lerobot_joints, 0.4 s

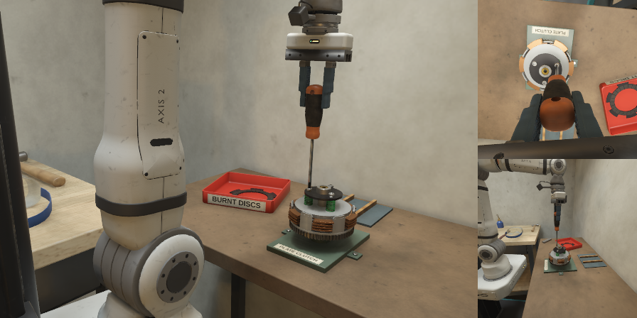R joints -9 -3 99 0 86 169, 436 56 290, -2 -1 -100, -35 94 0, 31. Torso joints 392. Camera -158 -445 384, 61 75 -26, 78 -63 2
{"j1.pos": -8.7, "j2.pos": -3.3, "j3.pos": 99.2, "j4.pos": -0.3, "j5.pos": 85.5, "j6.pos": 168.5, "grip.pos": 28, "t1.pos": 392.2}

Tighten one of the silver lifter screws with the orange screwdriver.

{"j1.pos": -9.0, "j2.pos": -3.8, "j3.pos": 98.7, "j4.pos": -0.5, "j5.pos": 85.8, "j6.pos": 150.8, "grip.pos": 0, "t1.pos": 392.1}
